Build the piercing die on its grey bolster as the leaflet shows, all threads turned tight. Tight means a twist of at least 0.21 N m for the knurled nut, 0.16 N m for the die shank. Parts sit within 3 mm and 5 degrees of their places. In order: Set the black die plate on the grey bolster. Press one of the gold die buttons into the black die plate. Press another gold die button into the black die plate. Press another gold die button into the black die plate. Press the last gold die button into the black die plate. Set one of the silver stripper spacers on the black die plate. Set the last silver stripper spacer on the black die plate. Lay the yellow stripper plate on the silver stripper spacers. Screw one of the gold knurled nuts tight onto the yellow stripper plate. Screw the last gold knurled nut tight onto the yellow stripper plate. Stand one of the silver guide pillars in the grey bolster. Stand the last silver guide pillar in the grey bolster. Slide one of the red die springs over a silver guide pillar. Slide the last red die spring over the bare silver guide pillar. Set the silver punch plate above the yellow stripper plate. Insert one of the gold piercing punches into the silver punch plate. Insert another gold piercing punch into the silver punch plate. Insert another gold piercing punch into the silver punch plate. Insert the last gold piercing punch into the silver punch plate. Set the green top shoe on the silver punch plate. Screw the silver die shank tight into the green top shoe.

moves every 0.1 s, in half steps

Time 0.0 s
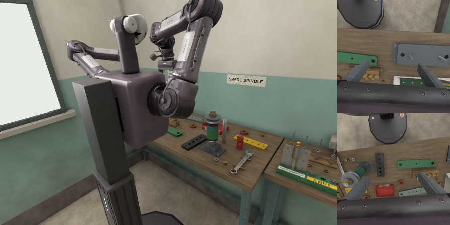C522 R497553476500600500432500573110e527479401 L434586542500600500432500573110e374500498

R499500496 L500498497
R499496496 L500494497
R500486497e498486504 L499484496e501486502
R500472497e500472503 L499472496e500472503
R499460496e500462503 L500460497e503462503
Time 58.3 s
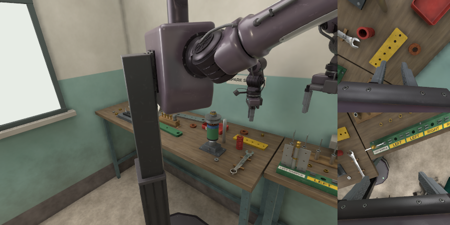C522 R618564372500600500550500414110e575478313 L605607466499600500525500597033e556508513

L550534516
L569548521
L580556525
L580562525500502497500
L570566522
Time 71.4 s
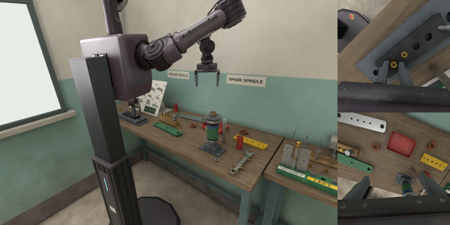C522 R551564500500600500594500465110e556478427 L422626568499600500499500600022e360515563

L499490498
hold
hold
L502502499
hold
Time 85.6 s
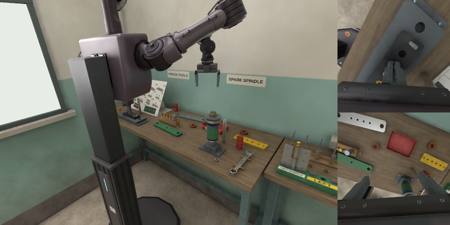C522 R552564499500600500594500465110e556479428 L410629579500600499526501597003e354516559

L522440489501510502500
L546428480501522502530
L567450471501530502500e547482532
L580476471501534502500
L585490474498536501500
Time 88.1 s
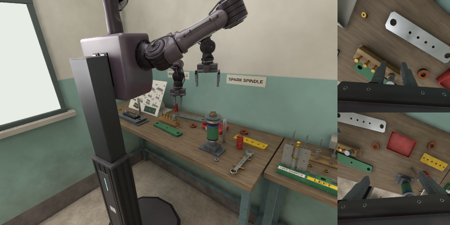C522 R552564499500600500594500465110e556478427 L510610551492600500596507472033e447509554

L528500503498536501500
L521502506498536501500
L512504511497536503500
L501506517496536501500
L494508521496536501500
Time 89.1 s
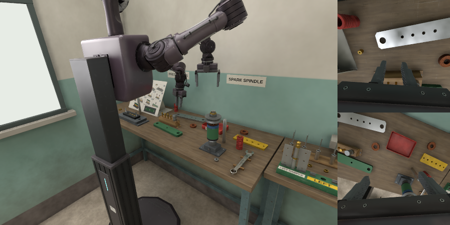C522 R552564500500600500594500465110e556479427 L509615563488599500555506416033e451510549

L450518543497534503500e479516522
L449518545494536502500e475514520
L450518546494536502500e478514518
L450518546497536503500e476518518
L449518545497536503500e480520519
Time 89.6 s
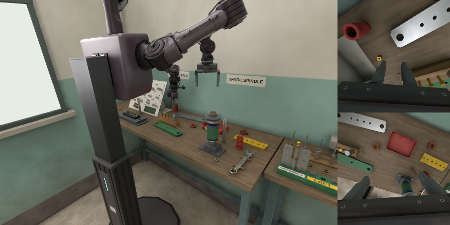C522 R552564500500600500594500465110e556478427 L497620575486599500523504403033e444513556

L450526543494536502500e482526512
L455532542494532502500e487536506
L469542525497520503500e498546494
L484546508500510500500e508546488
L494528499
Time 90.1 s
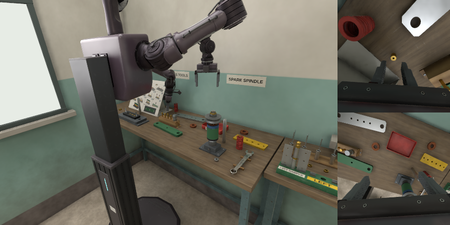C522 R552564500500600500594500465110e556479427 L488629584484599500501500400033e440522558

L497508500
L496500498
hold
L496500498
L496514498
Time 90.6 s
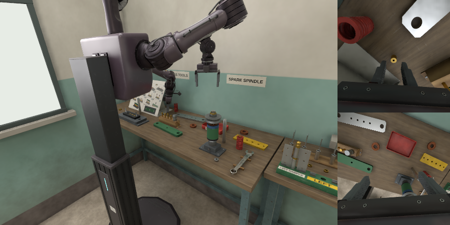C522 R552564499500600500594500465110e556478427 L488632584485599501500500400033e440523558

L494526499498498501500
L497528500
L497524497e513536479
L495512497
hold
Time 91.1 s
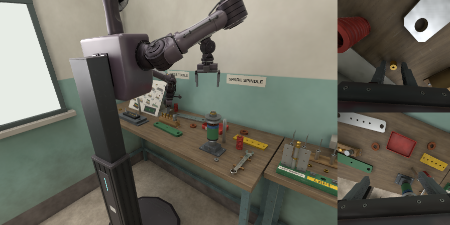C522 R552564499500600500594500465110e556479427 L488638584484599500501500400033e442530554

L494498499
L496498498500500500467
hold
hold
hold
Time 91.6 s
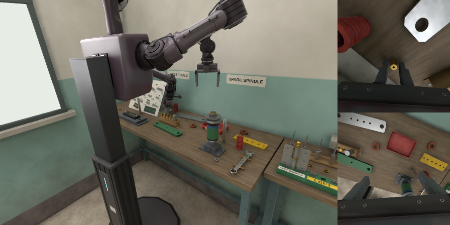C522 R552564500500600500594500465110e556479427 L488638584484599500501500400016e443530554

hold
hold
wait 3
L493498498
L490498498
L490498498
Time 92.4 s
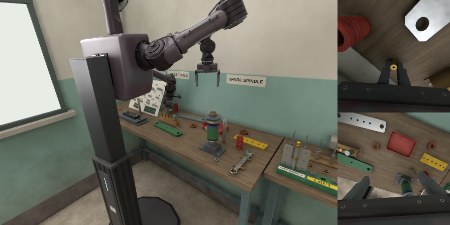C522 R552564500500600500594500465110e556479427 L487638584484599500501500400014e442530554

hold
hold
L495468497
L497438490500504500500
L502418475499508498500
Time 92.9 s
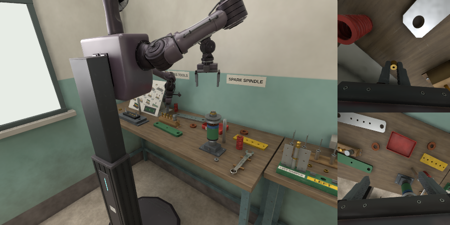C522 R552564500500600500594500465110e556479427 L487632584484599500499500400014e439524558

L500414456497514500500
L485414450497516500500
L463428455497516500500
L431458479
L403486502498500501500
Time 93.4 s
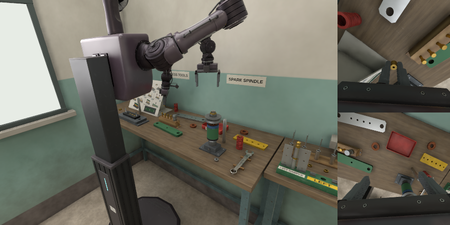C522 R552564499500600500594500465110e556479427 L481613573485599501487499401014e425509567

L392502514498496501500
L392504516500494500500
L393504515500494500500
L393504515501494502500
L395502517
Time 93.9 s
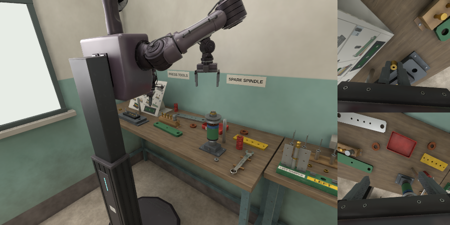C522 R552564500500600500594500465110e556479427 L454614577485599500491499400014e399507573

L395502517500496500500
L395504517500494500500e414492490
L395504517500494500500
L396504515501496502500
L395506514501496502500
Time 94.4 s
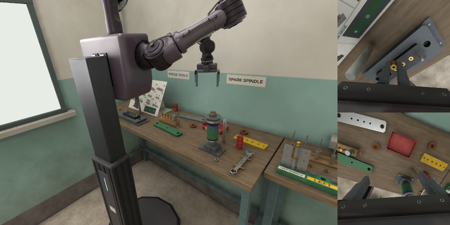C522 R551564500500600500594500465110e556478427 L423615582485599500496499400014e373506569

L401512514501494502500e416518468
L409524512
L441538507500498500500
Re501498507 L477542503502498499500e495524497
L496526501
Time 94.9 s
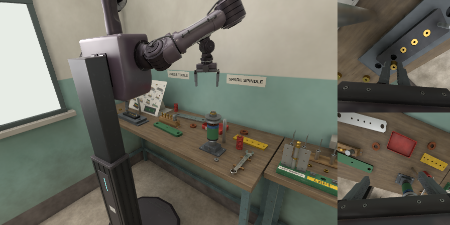C522 R551563500500600500594500465110e556479427 L404623585485599500500500400014e359512562

L500508497
hold
hold
hold
hold
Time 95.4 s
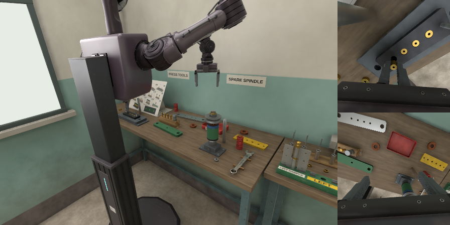C522 R551564500500600500594500465110e556479427 L404624585485599500500500400014e358513562

L503498500
L506498501
hold
hold
hold
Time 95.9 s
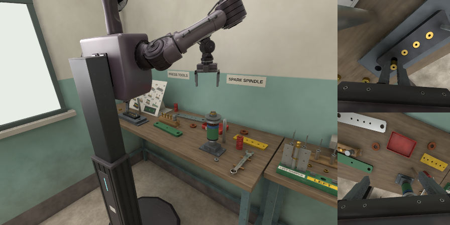C522 R552564500500600500594500465110e556479427 L405624586485599500500500400014e359513563

L497502497500500513500
L496508495499500524500
L500510497500500518500
L500512497500500510500
L499510496
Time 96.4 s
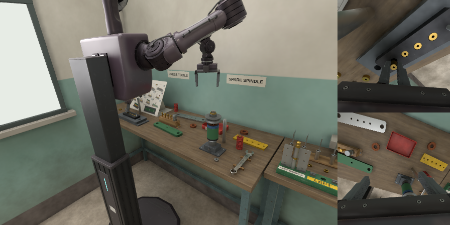C522 R552564500500600500594500465110e556479427 L405627585472596500500500400014e369514567

L499508496
L500504497
L503502497500500497500
L503504497501500492500
L502506499499500486500
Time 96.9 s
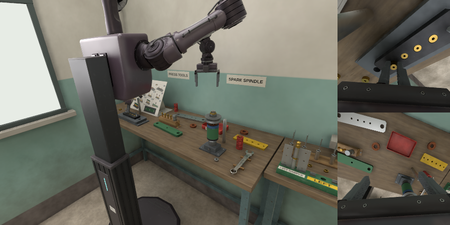C522 R552564500500600500594500465110e556479427 L405628585474597500500500400014e368514567

L497506497499500483500
L496504498500500484500
L496504498500500490500
hold
hold
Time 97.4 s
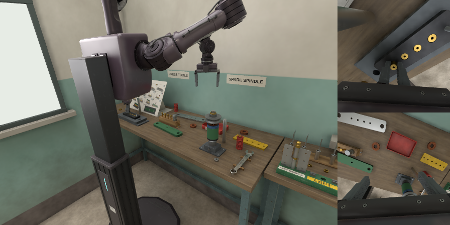C522 R551564499500600500594500465110e556479427 L405628585485599500500500400014e361514564

L500500500500500500500
hold
hold
hold
L499498498
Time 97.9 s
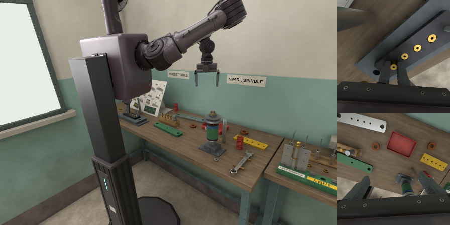C522 R551564500500600500594500465110e556479427 L405628585485599499500500400014e361514564

hold
hold
hold
L499498498500500500510
L499498498500500500508
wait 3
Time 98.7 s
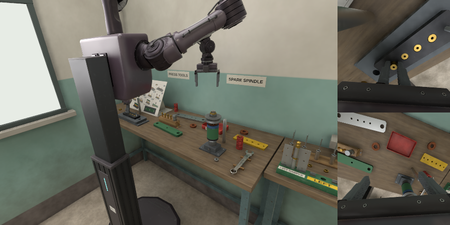C522 R551564500500600500594500465110e556479427 L405628585485599499500499400022e361514563

hold
hold
L500496497501500494500
L497492497501500486500
L496486498500500482500
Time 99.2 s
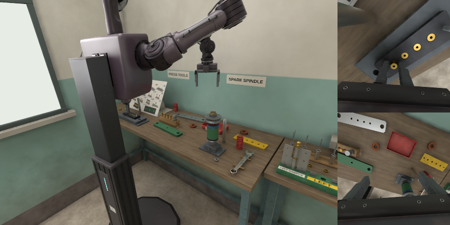C522 R552564500500600500594500465110e556479427 L405627585491600500500500400022e357514561

L497484497499500480485
L500486497500500484500
L502490499
hold
L499500498
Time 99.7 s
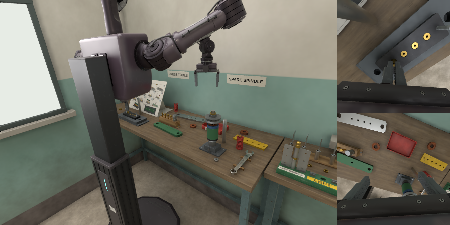C522 R551564500500600500594500465110e556479427 L405625585500600500500500400004e350513557

L497502497
L497502497
L499506496
L500512497
L499514498
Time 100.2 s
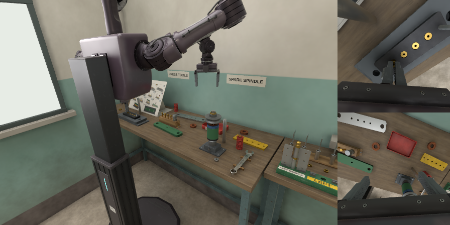C522 R551564500500600500594500465110e556479427 L404627585500600500500500400004e351514557

L500516500
L499522498
L499526498
L499526498
L499524498
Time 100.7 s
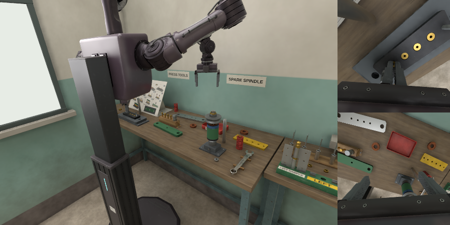C522 R552564500500600500594500465110e556479428 L404629585500600500500500400004e352514558

L500500500
hold
hold
hold
hold
L500470500
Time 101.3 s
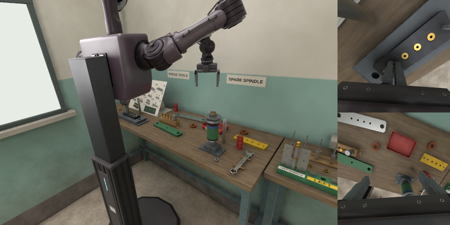C522 R551564500500600500594500465110e556479427 L404629585500600500500500400004e352514558

L498438504
L491420523500496500500
L482422544500494500535
L473454568500492500500
L465492586500488500500
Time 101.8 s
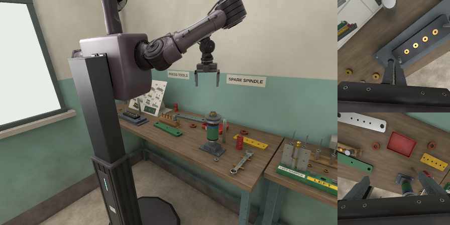C522 R551564499500600500594500465110e556479427 L400613598500600500505500400004e348511554

L454514592500488500500
L446524586501488502500
L433528573501486502500
L420528558501486502500e524504517
L409526544503488500500
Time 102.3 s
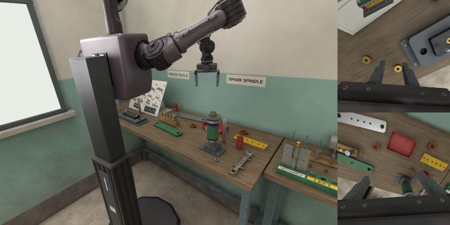C522 R551564500500600500594500465110e556479427 L382620618500600500518500402039e354513560

L406524533502488499500
L405532523500488500500
L416540520503490500500
L448546512
L478546502501498502500
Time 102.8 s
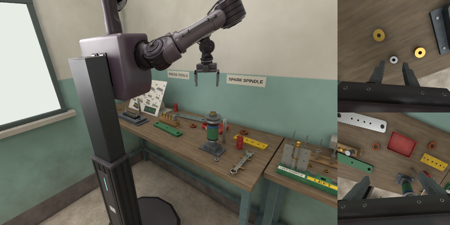C522 R551564500500600500594500465110e556478427 L361631624500600500526500403039e357518561

L496528498
hold
hold
hold
hold
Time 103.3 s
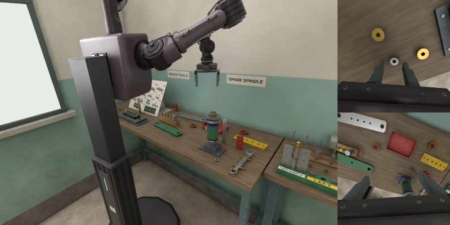C522 R551564500500600500594500465110e556478427 L361634624500600500526500403039e359520562

hold
L502512496
L503526495499500498500
L502526496
L500520497
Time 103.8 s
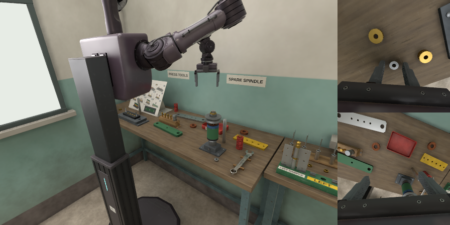C522 R551564500500600500594500465110e556478427 L361639624500600499526499403039e362523563

hold
L502500496
hold
L500498497500500500461
hold
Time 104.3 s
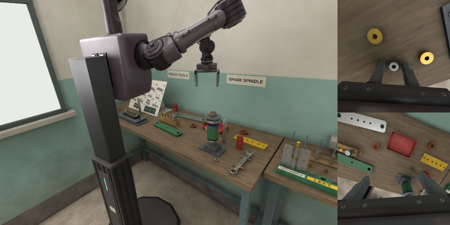C522 R551564500500600500594500465110e556478427 L361640624500600499526499403039e362524563

hold
hold
hold
hold
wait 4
L502494496
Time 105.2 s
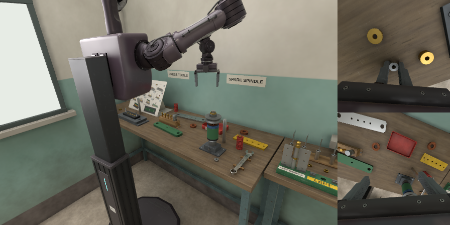C522 R551564500500600500594500465110e556478427 L361640624500600499526499403019e362524563

hold
hold
hold
L505468496
L515440493
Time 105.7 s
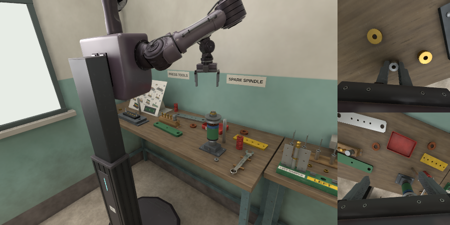C522 R551564500500600500594500465110e556478427 L362637624500600499526499403019e361522562

L544432487
L576442479
L593450475
L594456469
L588458456500500500500
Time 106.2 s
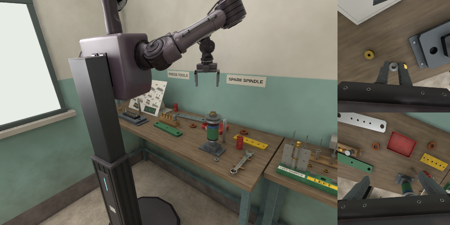C522 R551564500500600500594500465110e556478427 L381622619500600500526500403019e355514560

L577456439
L560456422
L546460411
L538466404
L532478406500500500500
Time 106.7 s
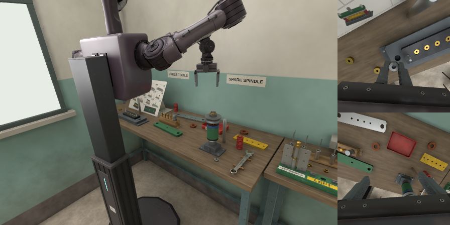C522 R551564500500600500594500465110e556478427 L397612598500600500526500403019e347512553

L520508437
L509536470
L502530490
hold
hold
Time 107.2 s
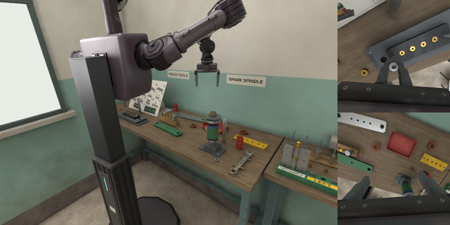C522 R552564500500600500594500465110e556478427 L400616590500600500526500403019e346513552

L499498496
hold
L500502497
L500506500
L500508500
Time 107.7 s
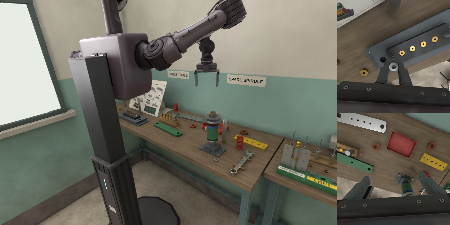C522 R551564500500600500594500465110e556478427 L400617590500600500526500403019e346513553

L499510498
L499510496
L500508497e508496509
L500508497e508492509
L502508499e508498506
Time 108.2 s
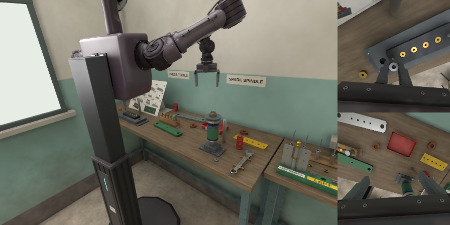C522 R551564500500600500594500465110e556478427 L400620590500600500526500403019e347512554

L499510498
L500498497
L499498498
hold
hold
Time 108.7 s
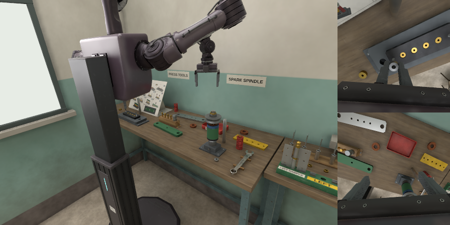C522 R551564500500600500594500465110e556479427 L400620590500600500526500403019e347513554

hold
hold
L500500497
L500502497
hold
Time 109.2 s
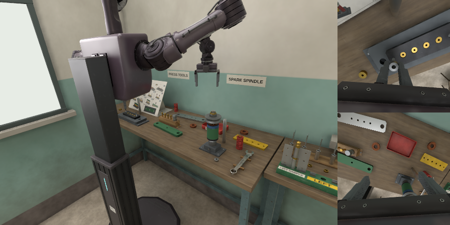C522 R551564500500600500594500465110e556479427 L400620590500600500526500403019e347513554

L499500498500500497500
hold
L497498497
hold
L499498496
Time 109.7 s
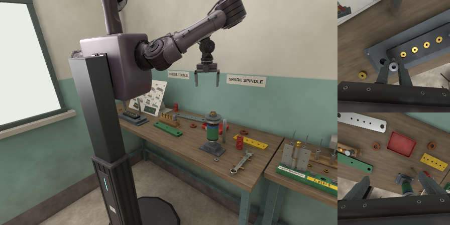C522 R551564500500600500594500465110e556479427 L400621590501600500526500403019e346513553

L501498494
hold
L502498496
hold
L503498497
hold
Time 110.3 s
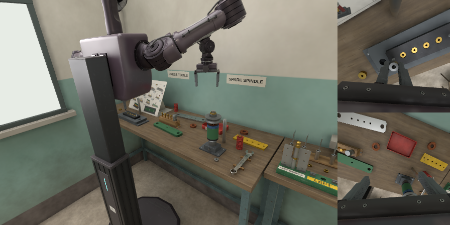C522 R551564500500600500594500465110e556479427 L400621590501600500526500403019e347513553

L500498497
L500500497500500500500
L500502497
L500502497
hold
L500500497
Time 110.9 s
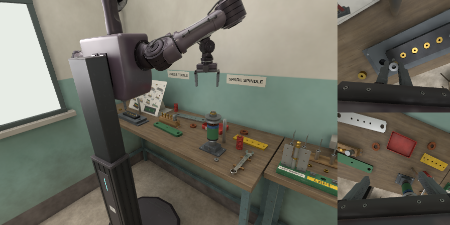C522 R551564500500600500594500465110e556479427 L400621590501600500526500403019e347513554

hold
hold
L500520497
L500540497
L500536497
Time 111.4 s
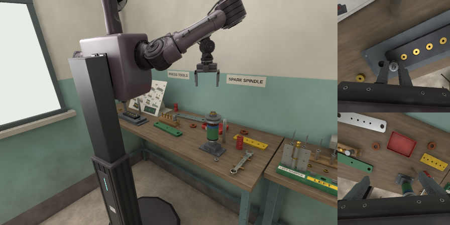C522 R551564500500600500594500465110e556479427 L400625590501600500526500403019e349514555

L500522497
L499508496
hold
hold
hold
L500500497500500500513
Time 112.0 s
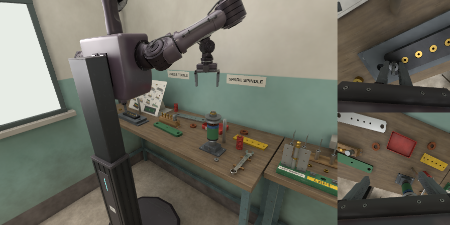C522 R551564500500600500594500465110e556479427 L400629590501600500526500403019e350515556

hold
hold
L499498498
L499492498
L500466497
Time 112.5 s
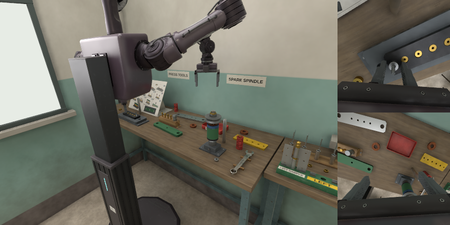C522 R551564500500600500594500465110e556479427 L400629590501600500526500403032e350515556

L503436497
L515418487501508502500
L535416474501516502500
L558432460501526502500
L573452450503532503507e531486529
